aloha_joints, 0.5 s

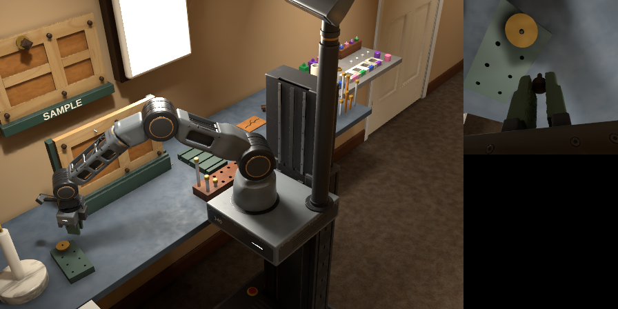R joints 33 50 75 -10 50 24, 527 -331 927, -1 -15 -99, -77 -63 10, 14. Torso joints 542. Base. Camera 960 883 1964, -56 -61 -56, -71 70 -5
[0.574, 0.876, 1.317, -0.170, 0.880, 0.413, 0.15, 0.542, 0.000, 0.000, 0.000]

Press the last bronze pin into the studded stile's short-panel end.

[0.574, 0.872, 1.322, -0.170, 0.878, 0.412, 0.00, 0.542, -0.022, 0.000, 0.001]
